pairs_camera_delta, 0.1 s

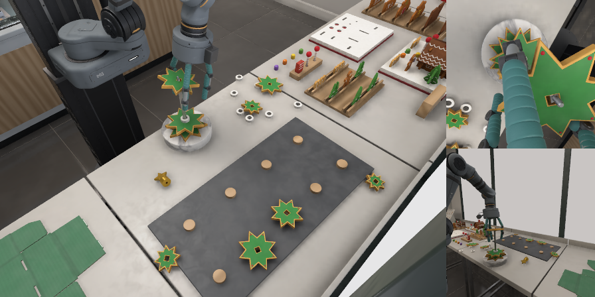R -102 -147 883, -15 70 70, -89 21 -40, 89. Base. Camera 725, -3 -64 -77

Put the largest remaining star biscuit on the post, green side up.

position x=+6 y=+19 z=+31 rotation rx=+0.6 ry=-0.3 rz=-0.4 grip=-4 | base forward=+0 left=+0 turn_left=+0.0
